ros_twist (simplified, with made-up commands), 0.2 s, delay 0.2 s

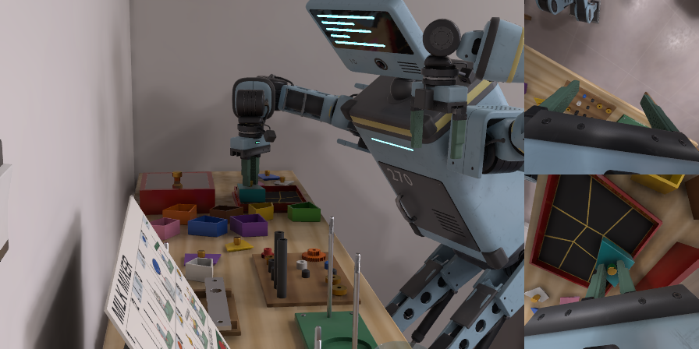R 426 -292 61, 0 0 -100, 91 41 0, 21. L 345 365 258, 0 0 -100, 0 100 0, 110. Base. Camera 1313 1566 537, -43 -87 -22, -90 44 1

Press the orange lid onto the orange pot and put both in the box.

right_twist: {linear: {x: 0.001, y: -0.001, z: 0.052}, angular: {x: 0.00, y: 0.00, z: 0.00}}
right_gripper: {position: 0.030}
left_twist: {linear: {x: 0.000, y: 0.000, z: 0.000}, angular: {x: 0.00, y: 0.00, z: 0.00}}
left_gripper: {position: 0.110}
cmd_vel: {linear: {x: 0.000, y: 0.000}, angular: {z: 0.00}}
